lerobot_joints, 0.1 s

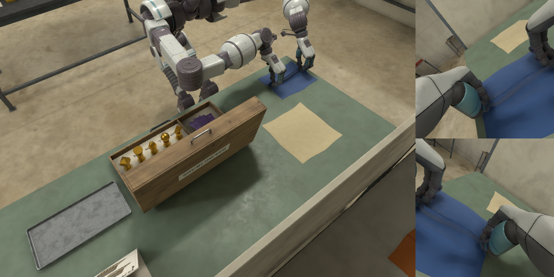R joints 126 14 -91 111 52 -94 96, 670 175 37, 1 0 -100, 100 0 1, 0, tips 21 52 151, 29 69 154, 6 66 153. L joints 112 81 -75 123 63 -64 46, 675 380 37, 0 0 -100, -100 3 0, 0, tips 23 -50 152, 30 -68 153, 6 -64 152. Torso joints 278. Base. Camera 1421 -769 1056, -51 33 -79, 58 81 -4
{"right_j1.pos": 126.2, "right_j2.pos": 13.7, "right_j3.pos": -90.7, "right_j4.pos": 110.9, "right_j5.pos": 52.4, "right_j6.pos": -93.6, "right_j7.pos": 96.1, "right_grip.pos": 0, "right_thumb_x.pos": 21.1, "right_thumb_y.pos": 51.7, "right_thumb_z.pos": 151.1, "right_index_x.pos": 29.2, "right_index_y.pos": 68.6, "right_index_z.pos": 153.7, "right_middle_x.pos": 5.9, "right_middle_y.pos": 65.9, "right_middle_z.pos": 152.6, "left_j1.pos": 111.7, "left_j2.pos": 80.5, "left_j3.pos": -75.0, "left_j4.pos": 123.4, "left_j5.pos": 62.7, "left_j6.pos": -64.4, "left_j7.pos": 46.2, "left_grip.pos": 0, "left_thumb_x.pos": 22.5, "left_thumb_y.pos": -50.0, "left_thumb_z.pos": 151.5, "left_index_x.pos": 29.7, "left_index_y.pos": -68.3, "left_index_z.pos": 153.5, "left_middle_x.pos": 6.4, "left_middle_y.pos": -63.5, "left_middle_z.pos": 152.1, "t1.pos": 277.5, "forward.pos": 0.0, "left.pos": 0.0, "turn_left.pos": 0.0}

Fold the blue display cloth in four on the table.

{"right_j1.pos": 126.7, "right_j2.pos": 13.6, "right_j3.pos": -89.9, "right_j4.pos": 110.8, "right_j5.pos": 53.2, "right_j6.pos": -94.0, "right_j7.pos": 95.5, "right_grip.pos": 0, "right_thumb_x.pos": 24.1, "right_thumb_y.pos": 70.7, "right_thumb_z.pos": 143.1, "right_index_x.pos": 28.7, "right_index_y.pos": 53.8, "right_index_z.pos": 147.5, "right_middle_x.pos": 6.2, "right_middle_y.pos": 61.3, "right_middle_z.pos": 150.6, "left_j1.pos": 112.4, "left_j2.pos": 80.4, "left_j3.pos": -74.2, "left_j4.pos": 123.4, "left_j5.pos": 63.8, "left_j6.pos": -65.6, "left_j7.pos": 45.8, "left_grip.pos": 0, "left_thumb_x.pos": 24.7, "left_thumb_y.pos": -70.0, "left_thumb_z.pos": 143.4, "left_index_x.pos": 29.1, "left_index_y.pos": -53.3, "left_index_z.pos": 147.4, "left_middle_x.pos": 6.6, "left_middle_y.pos": -59.7, "left_middle_z.pos": 150.0, "t1.pos": 277.5, "forward.pos": 0.0, "left.pos": -0.1, "turn_left.pos": 0.0}
